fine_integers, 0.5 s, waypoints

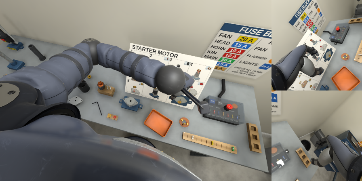R 431 -503 213, -1 0 -100, 53 -85 0, 45, tips 15 17 125, 24 77 125, 6 77 125, -10 40 66, -21 39 60. L 378 -50 254, 0 0 -100, -90 43 0, 44, tips 15 -17 124, 24 -77 125, 6 -77 125, -10 -40 66, -22 -39 60. Base. Head 23 63. Camera 109 24 709, 42 18 -89, 39 -92 0
43130,-50331,21300,-30193,-8677,83,4522,1461,1658,12469,2388,7674,12543,636,7684,12527,-1002,4020,6607,-2095,3894,5976,37833,-4957,25379,-16721,26592,-46,4442,1501,-1717,12395,2407,-7662,12547,607,-7656,12513,-968,-4027,6595,-2155,-3921,5965,0,0,0,3982,10994

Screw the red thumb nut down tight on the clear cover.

done
